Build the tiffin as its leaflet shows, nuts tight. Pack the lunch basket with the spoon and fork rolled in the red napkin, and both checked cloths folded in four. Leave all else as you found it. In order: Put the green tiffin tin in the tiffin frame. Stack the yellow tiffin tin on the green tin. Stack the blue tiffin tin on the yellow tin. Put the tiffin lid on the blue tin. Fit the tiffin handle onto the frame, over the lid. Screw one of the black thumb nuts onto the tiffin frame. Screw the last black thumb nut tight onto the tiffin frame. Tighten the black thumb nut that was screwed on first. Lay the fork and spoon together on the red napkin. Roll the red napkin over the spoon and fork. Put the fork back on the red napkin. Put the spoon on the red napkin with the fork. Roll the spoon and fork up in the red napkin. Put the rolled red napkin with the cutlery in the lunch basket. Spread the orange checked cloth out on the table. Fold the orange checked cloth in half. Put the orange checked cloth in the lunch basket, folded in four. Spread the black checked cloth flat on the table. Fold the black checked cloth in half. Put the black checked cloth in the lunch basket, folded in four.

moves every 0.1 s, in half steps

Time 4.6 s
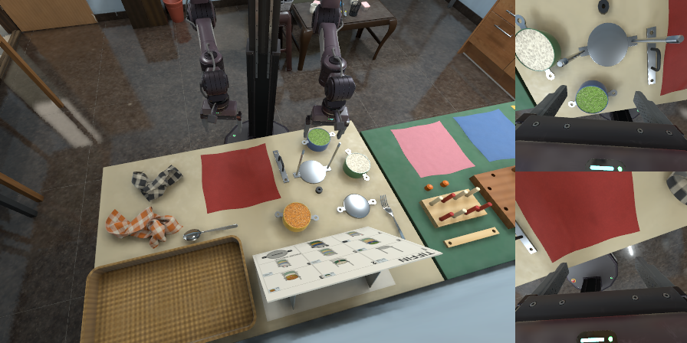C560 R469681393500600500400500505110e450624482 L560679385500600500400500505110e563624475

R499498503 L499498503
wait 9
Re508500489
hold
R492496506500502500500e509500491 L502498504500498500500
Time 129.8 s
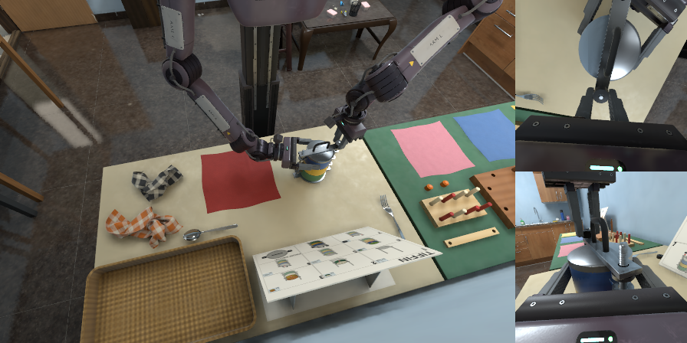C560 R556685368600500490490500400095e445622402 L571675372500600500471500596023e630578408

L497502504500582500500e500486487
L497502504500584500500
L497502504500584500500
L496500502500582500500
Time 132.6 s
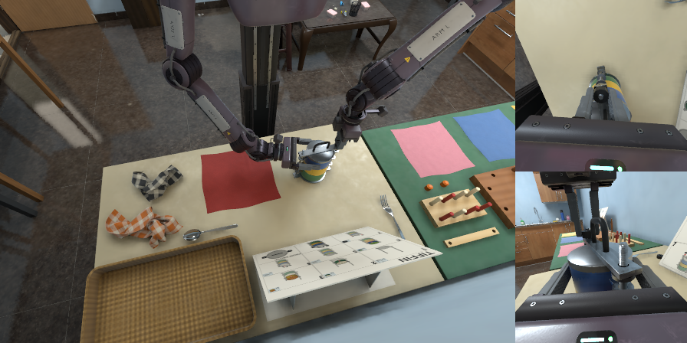C560 R556685368600500490490500400095e445622402 L572675372500600500499500400023e627561395

hold
L496500502500532500500
L496500502500564500500
L496500502500574500500
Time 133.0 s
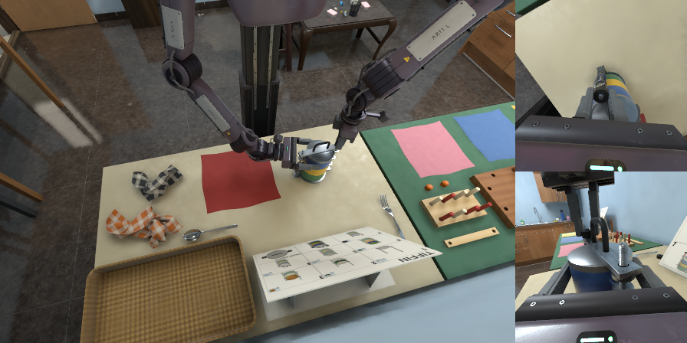C560 R556685368600500490490500400095e445622402 L572675372500600500468500405023e627560393

L496500502500572500500
L496500502500544500500
L497500504500514500500
hold
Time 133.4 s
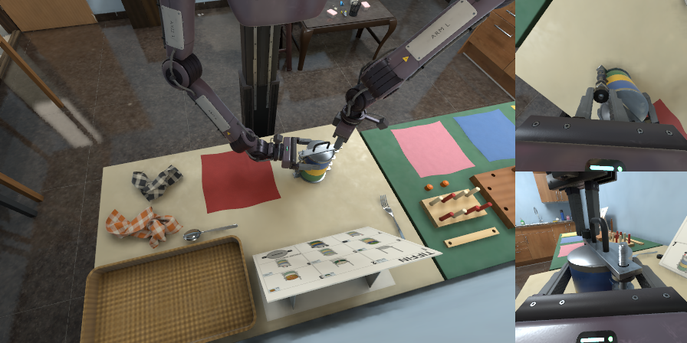C560 R556685368600500490490500400095e445622402 L572675372500600500444501417023e626558392

hold
L497500504500500500510
hold
hold
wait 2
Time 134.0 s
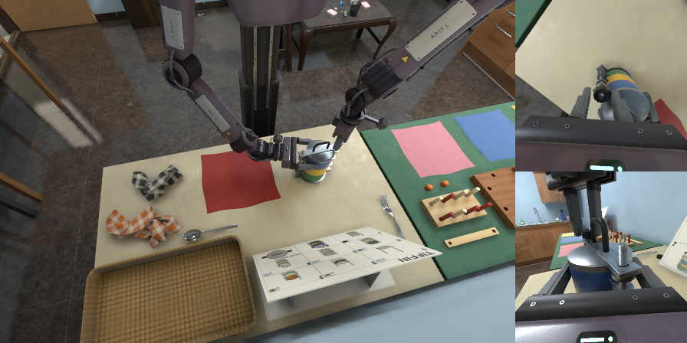C560 R556685368600500490490500400095e445622402 L571675373500600501444501417033e626558392

hold
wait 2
L498498501498456501500
L498498501498410501500e506514513
L499500503500396500500
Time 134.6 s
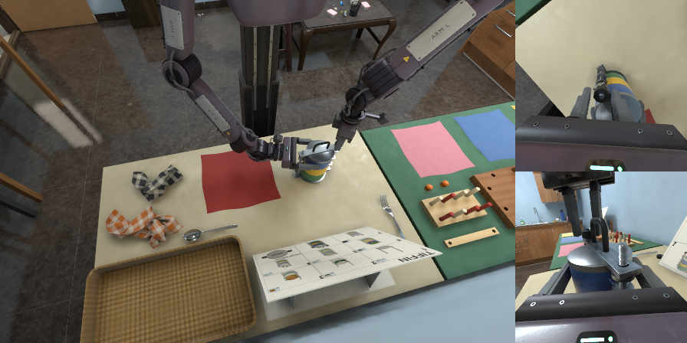C560 R556685368600500490490500400095e445622402 L571675373500600500474500403033e627560393

L498498501500396500500
L499498503500396500500
L499498503500396500500
L498500501499396498500
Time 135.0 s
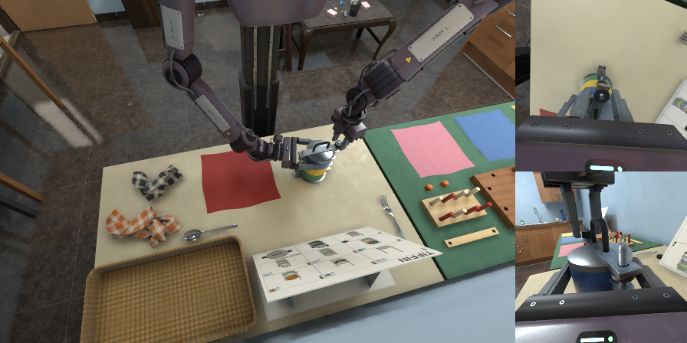C560 R556685368600500490490500400095e445622402 L571675372499600500551500414033e629565398

L498500501499394498500
L496498502500396500500e503516510
L498498501500396500500
L498498501500394500500
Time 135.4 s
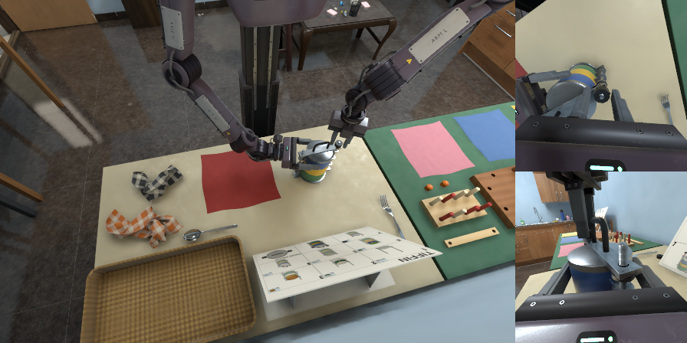C560 R556685368600500490490500400095e444622402 L571675372500600500597500477033e629569401

L499500503500396500500
L499500503500396500500
L498498501499396498500e499512507
L498498501499396498500
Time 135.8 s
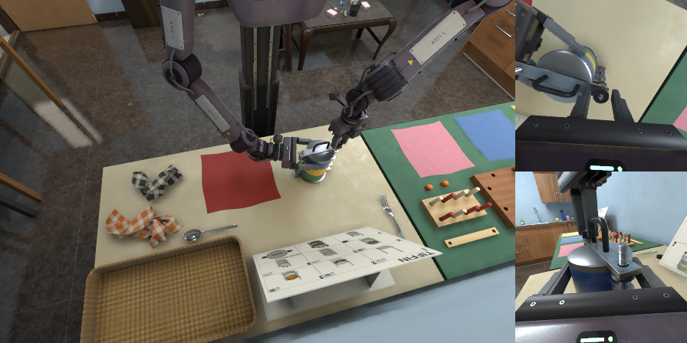C560 R556685368600500490490500400095e445622402 L571675372500600500584500554033e630572404

L496500502500396500500
L499500503500394500500
L499498503500394500500e499512507
L499498503500396500500
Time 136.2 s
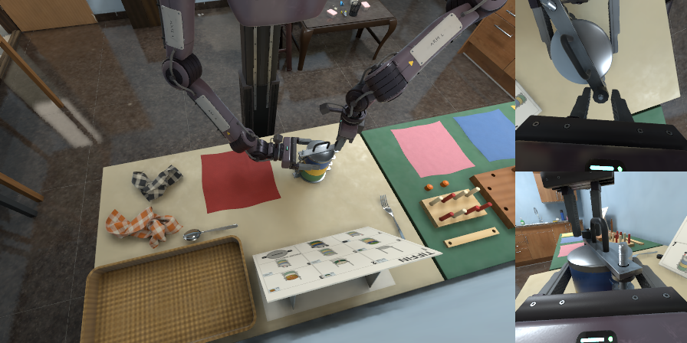C560 R556685368600500490490500400095e445622402 L571675373500600500519500598033e630576407

L498498501500396500500
L496500502500396500500
L498500501499396498500
L498498501500396500500e497508504
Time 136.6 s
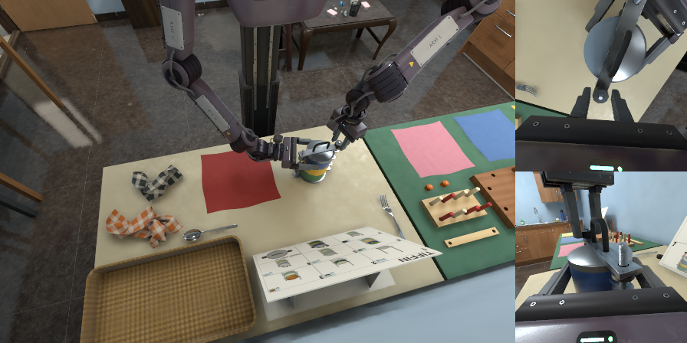C560 R556685368600500490490500400095e445622402 L571675372500600500443500582033e630579409

L498498501500396500500
L499498503500394500500
L497500504500394500500
L496498502500396500500
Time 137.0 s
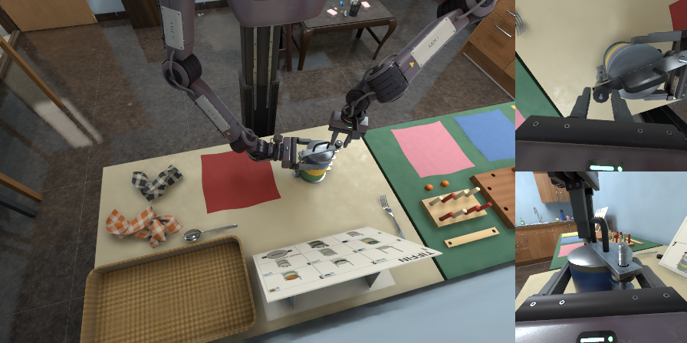C560 R556685368600500490490500400095e445622402 L571675372500600500401500515033e630582411

L498498501500404500500
L498498501500440500500
hold
hold
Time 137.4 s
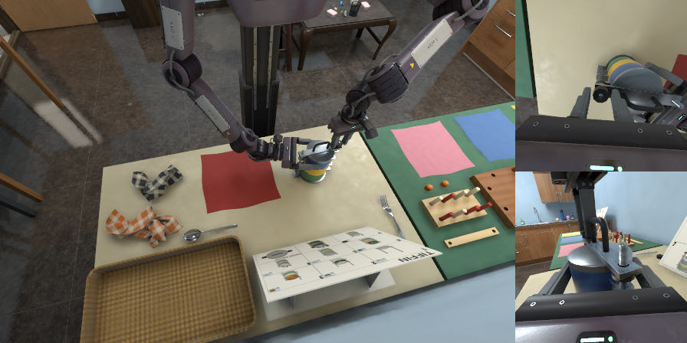C560 R556685368600500490490500400095e445622402 L571675372500600500405500469033e629584413

L498500501500500500500
L498500501500500500467
hold
L497498504
hold
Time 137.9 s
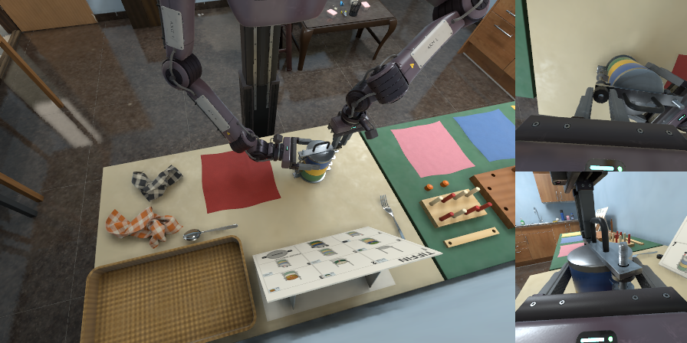C560 R556685368600500490490500400095e445622402 L571675372500600500405500469024e629584413

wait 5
L496500502
hold
hold
L496500502500534500500
L496500502500570500500e503486487
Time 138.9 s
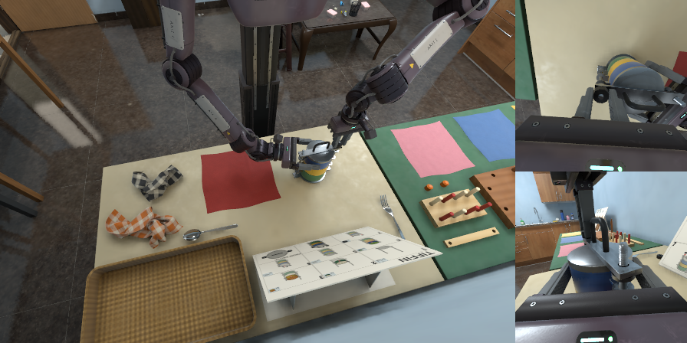C560 R556685368600500490490500400095e445622402 L571675372500600500402500479024e629584412

L496500502500580500500
L496500502500582500500
L496500502500582500500
L496500502500582500500
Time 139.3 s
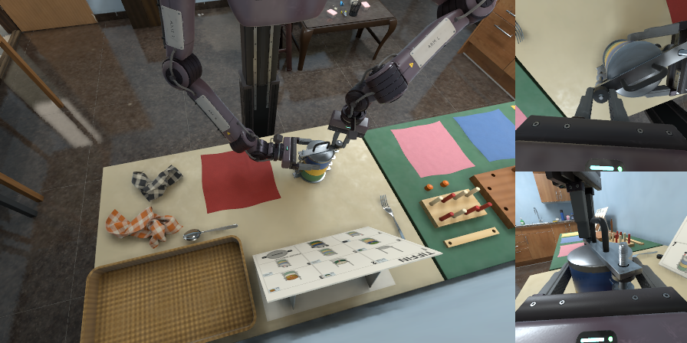C560 R556685368600500490490500400095e445622402 L571675372500600500409500540024e630581410

L496500502500582500500
L496500502500580500500
L496500502501580502500e501486488
L496500502501582502500
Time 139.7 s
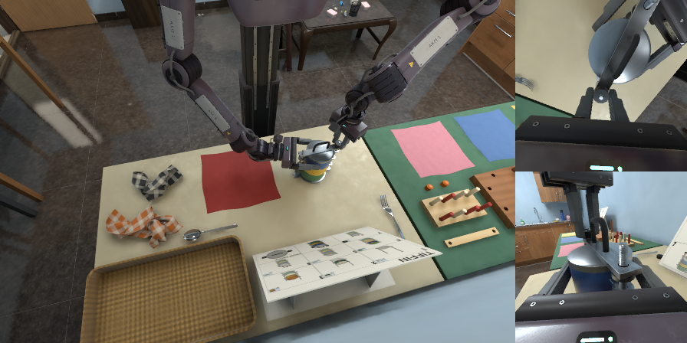C560 R556685368600500490490500400095e445622402 L571675372500600500449500586024e630579409

L497500504500582500500
L497498504500580500500
L499498503500580500500
L499498503500582500500e499484485
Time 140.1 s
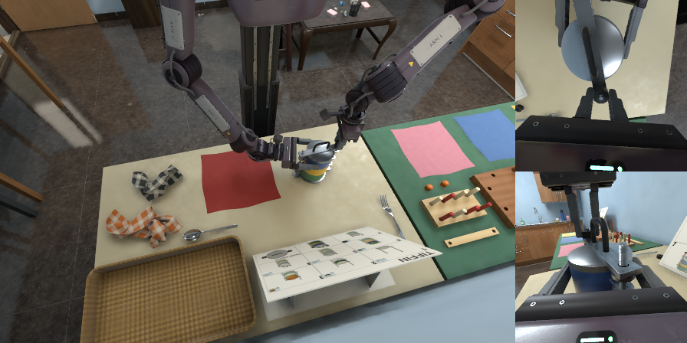C560 R556685368600500490490500400095e445622402 L571675372500600500509500600023e630577407

L499498503500582500500
L498498501500582500500
L498498501500580500500
L498498501500574500500
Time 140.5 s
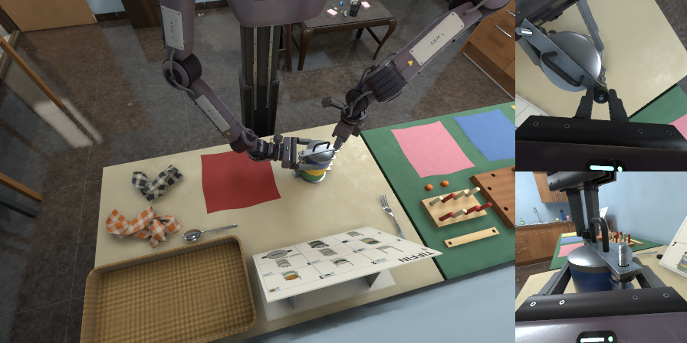C560 R556685368600500490490500400095e445622402 L571675372500600500566500575023e630574405

L498498501500546500500
L498498501500516500500
hold
hold
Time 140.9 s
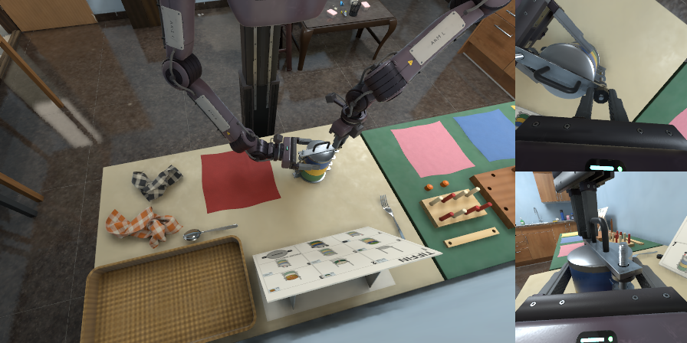C560 R556685368600500490490500400095e445622402 L571675372500600500580500560023e630573404

L498498501500534500500
L498498501500570500500
L498498501499580498500e496484482
L498498501499580498500
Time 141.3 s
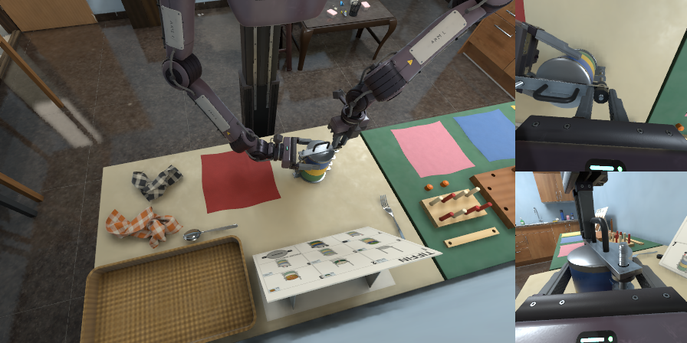C560 R556685368600500490490500400095e444622402 L571675372500600500597500523023e630571402

L498498501500582500500
L498498501500582500500
L496498502500580500500
L496498502500580500500
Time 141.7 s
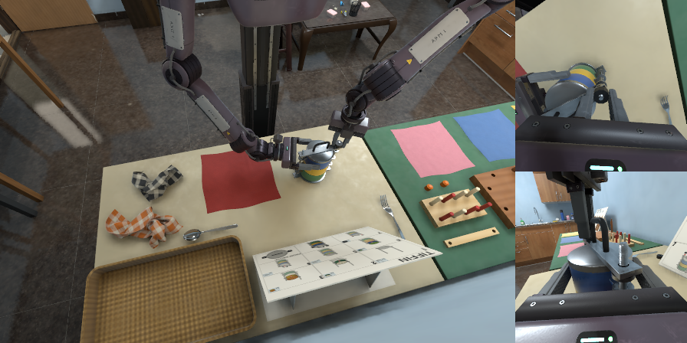C560 R556685368600500490490500400095e444622402 L571675372500600500592500462023e629568400

L496498502500582500500e494482483
L496498502500582500500
L496498502500582500500
L496498502500582500500
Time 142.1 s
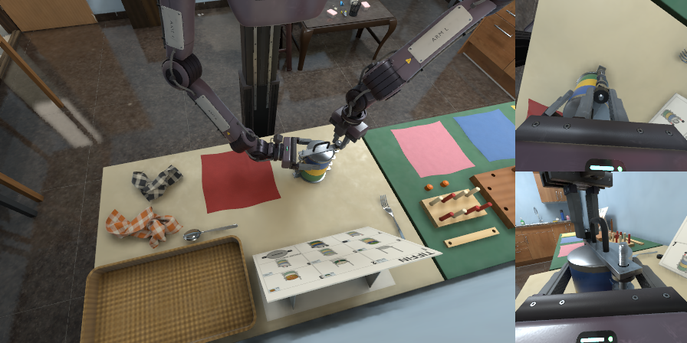C560 R556685368600500490490500400095e445622402 L572675372500600500552500415023e628565397

L496498502500580500500
L496498502500580500500
L496498502500582500500e491480482
L496498502500582500500
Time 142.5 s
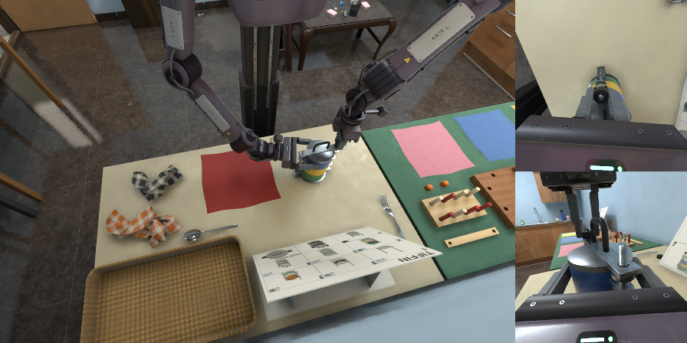C560 R556685368600500490490500400095e445622402 L572675372500600500492500400023e627561394

L496498502500580500500
L496498502500576500500
L496498502500546500500
L497498504500516500500
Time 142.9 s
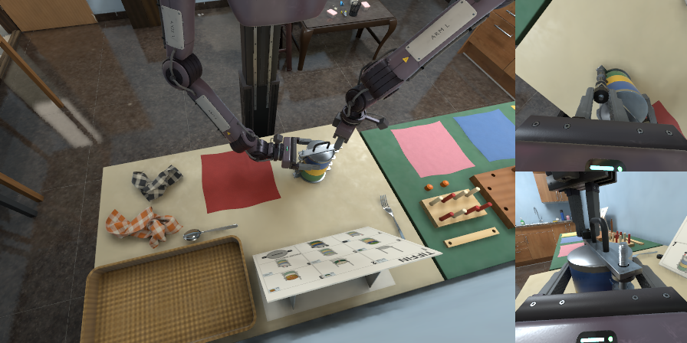C560 R556685368600500490490500400095e445621402 L572675372500600500445500417023e626558392

hold
hold
L497498504500498500510
hold
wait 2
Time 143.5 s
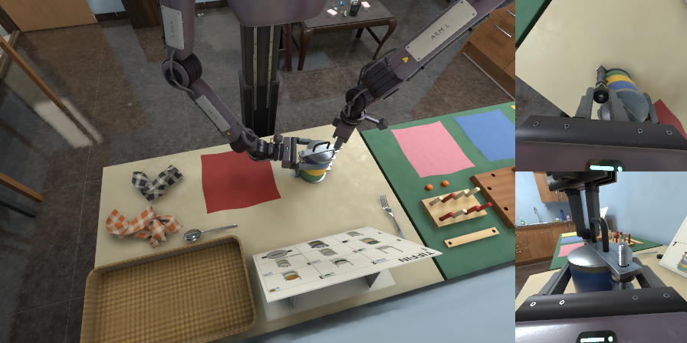C560 R556685368600500490490500400095e445621402 L572675372500600500444500417023e626558392

hold
hold
L498498501
hold
hold
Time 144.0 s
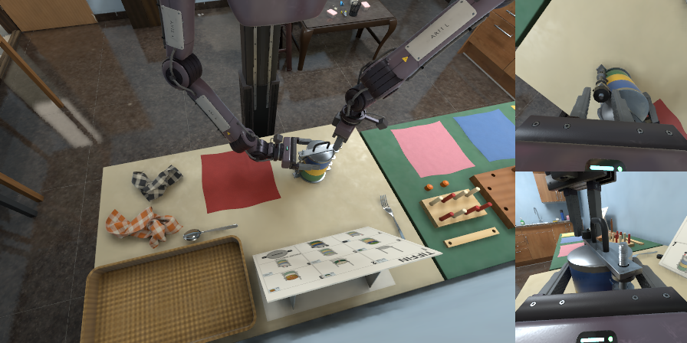C560 R556685368600500490490500400095e445621402 L571675372500600500444500417033e626558392

L498498501500456500500
L498498501500412500500
L499500503500396500500
L499500503499396498500
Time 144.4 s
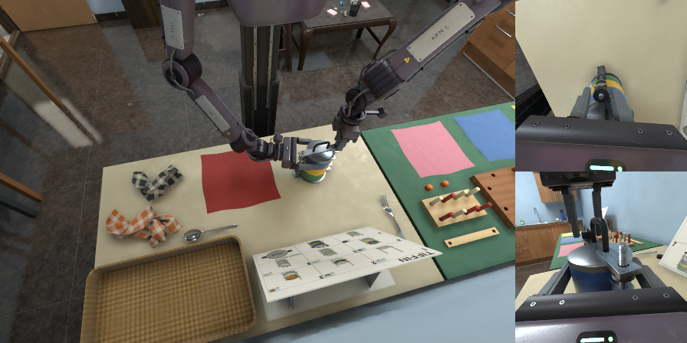C560 R556685368600500490490500400095e445621402 L571675372500600500504500400033e627562395

L499498503499396498500e505516511
L498498501500396500500
L498498501500396500500
L498498501499394498500
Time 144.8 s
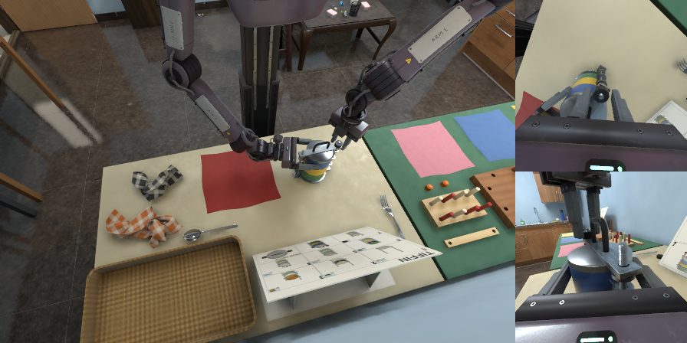C560 R556685368600500490490500400095e444622402 L571675372500600500575500433033e629566398

L498500501499396498500
L498500501500396500500
L499498503500396500500e504512512
L499498503500396500500
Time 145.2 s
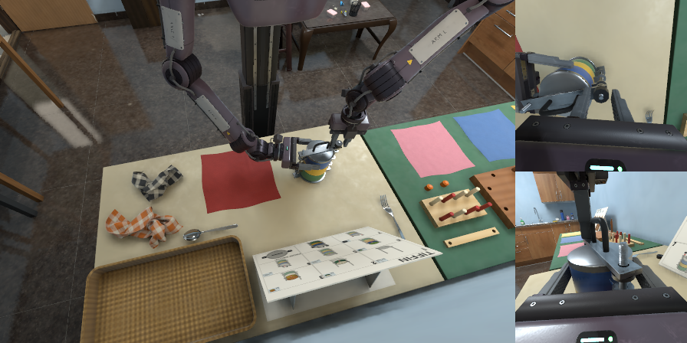C560 R556685368600500490490500400095e444622402 L571675372500600500600500507033e630570401

L496500502499394498500
L497500504499394498500
L498498501500396500500
L498498501500396500500e500512509
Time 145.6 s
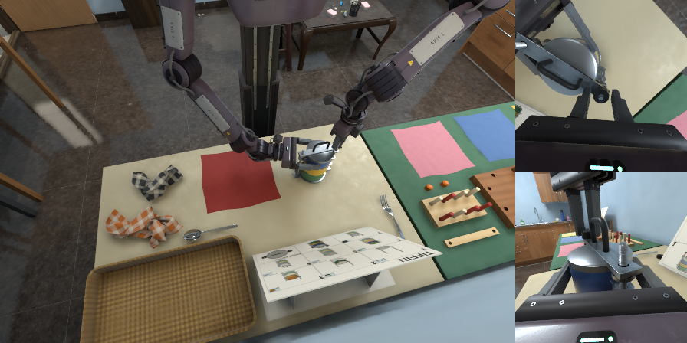C560 R556685368600500490490500400095e445622402 L571675372500600500564500577033e630574405

L498500501499396498500
L498498501499396498500
L499498503500396500500
L498498501500396500500e500512509
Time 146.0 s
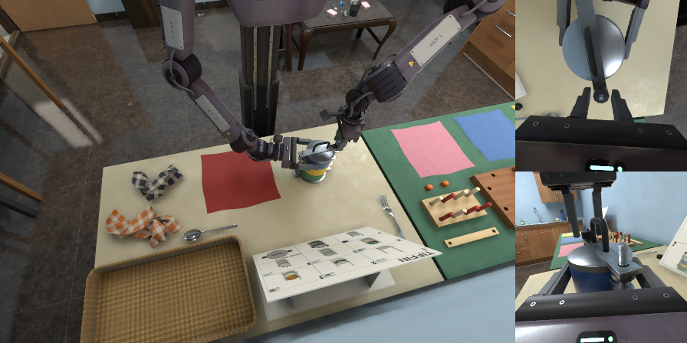C560 R556685368600500490490500400095e445622402 L571675372500600500489500599033e630577407

L499500503500394500500
L496500502500394500500
L496498502500396500500
L498498501499396498500e498510505
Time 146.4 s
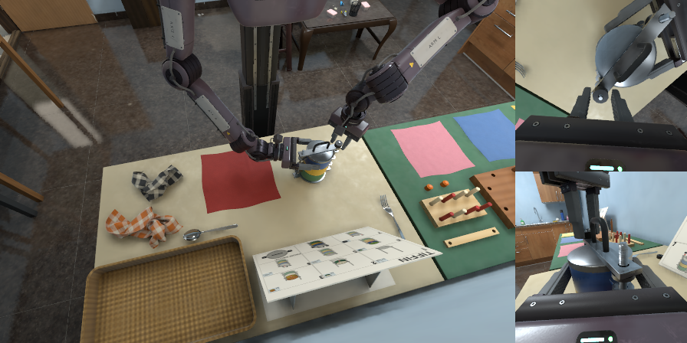C560 R556685368600500490490500400095e445622402 L571675372500600500421500561033e630580410

L499498503499396498500
L496500502500396500500
L498500501500396500500
L498498501500402500500
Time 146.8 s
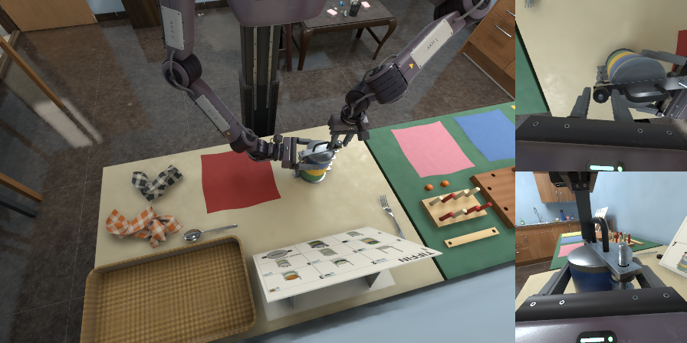C560 R556685368600500490490500400095e445622402 L571675372500600500401500486033e629583412

L498498501500440500500e498504501
L499498503500480500500
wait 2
L496500502500500500467
hold
L498498501
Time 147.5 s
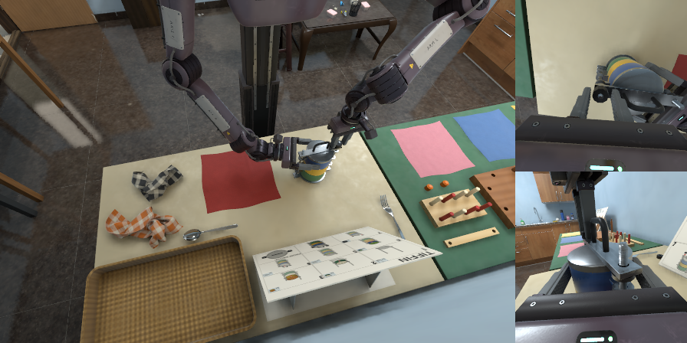C560 R556685368600500490490500400095e445622402 L571675372500600500405500469033e629584413

hold
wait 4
L496500502
hold
hold
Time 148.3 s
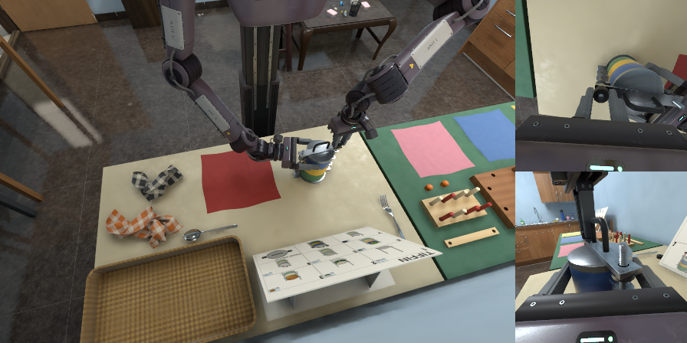C560 R556685368600500490490500400095e445622402 L571675372500600500405500469024e629584412

L496500502500540500500
L496500502500578500500
L496500502500590500500
L496500502500590500500e503486487
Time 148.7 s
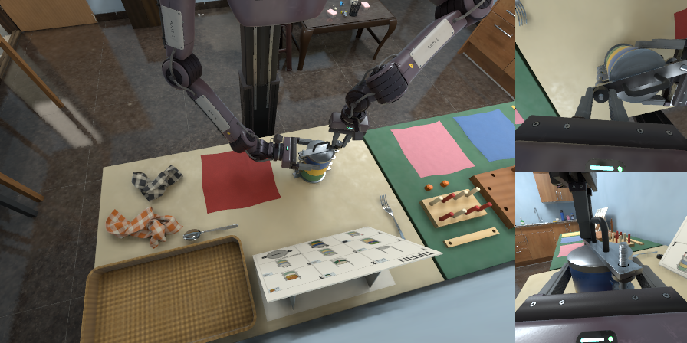C560 R556685368600500490490500400095e445622402 L571675372500600500403500524024e629582411

L496500502500590500500
L496500502500592500500
L496500502500592500500
L496500502500584500500
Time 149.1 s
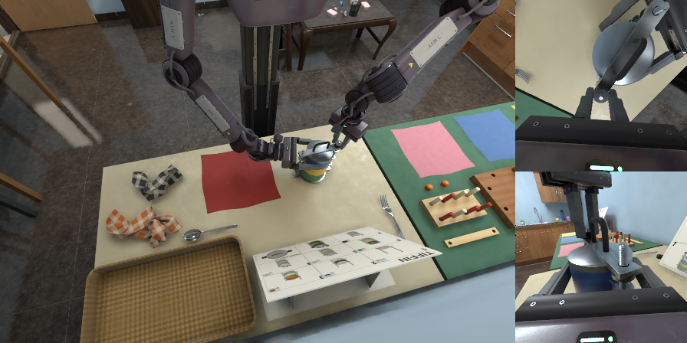C560 R556685368600500490490500400095e445622402 L571675372500600500441500580024e630580409

L496500502500552500500
hold
hold
hold
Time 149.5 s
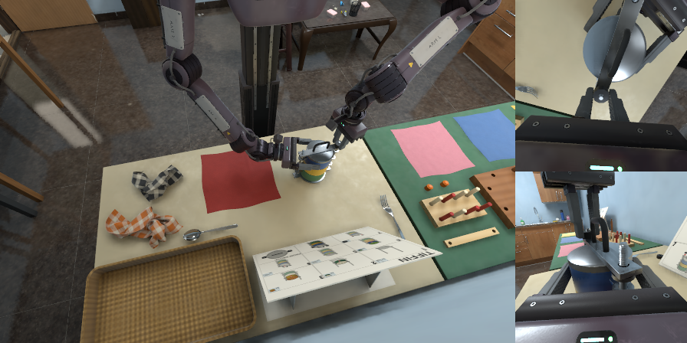C560 R556685368600500490490500400095e445622402 L571675372501600500453500588024e630579409

L496500502500538500500e500490491
L496500502501576502500
L496500502501590502500
L499500503500590500500
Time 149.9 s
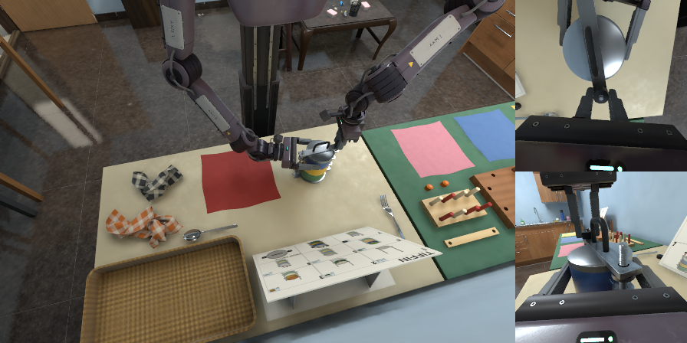C560 R556685368600500490490500400095e445622402 L571675372500600500507500600023e630577407

L499500503500590500500
L499500503500590500500e499484485
L498500501500592500500
L498500501500586500500
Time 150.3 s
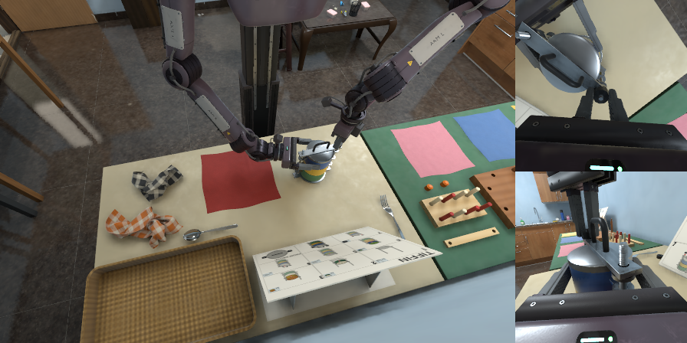C560 R556685368600500490490500400095e445622402 L571675373500600500569500573023e630574404

L498500501500552500500
hold
L498500501500502500500
hold
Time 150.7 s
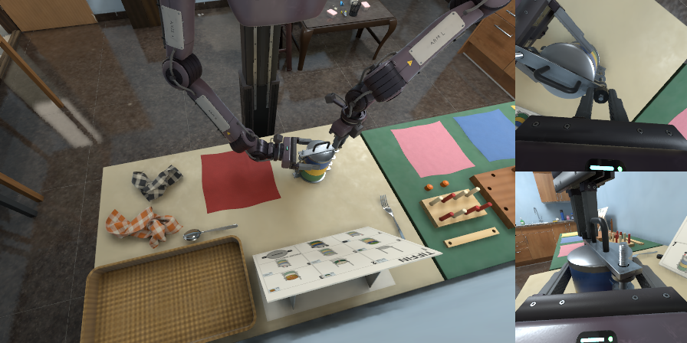C560 R556685368600500490490500400095e445622402 L571675373500600500579500561023e630573404

L498500501500506500500
L498500501500538500500
L498498501500572500500
L498498501500588500500
